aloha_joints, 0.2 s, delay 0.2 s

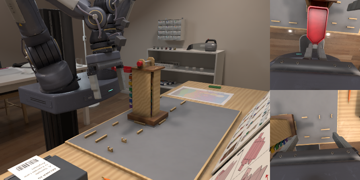R joints 28 18 40 120 -48 47 43, 411 -209 161, 21 0 -98, -3 -100 0, 110. L joints -27 26 36 116 -37 62 82, 282 -35 215, 16 -1 -99, -3 -100 0, 16. Torso joints 535. Base. Camera 853 -721 354, -54 80 -28, 83 56 -1
[-0.474, 0.456, 0.624, 2.032, -0.652, 1.078, 1.433, 0.14, 0.495, 0.309, 0.698, 2.102, -0.834, 0.820, 0.748, 1.00, 0.535, 0.000, 0.000, 0.000]

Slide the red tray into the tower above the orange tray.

[-0.460, 0.475, 0.608, 2.006, -0.667, 1.078, 1.406, 0.00, 0.495, 0.309, 0.698, 2.101, -0.835, 0.820, 0.748, 1.00, 0.535, 0.000, 0.000, 0.000]
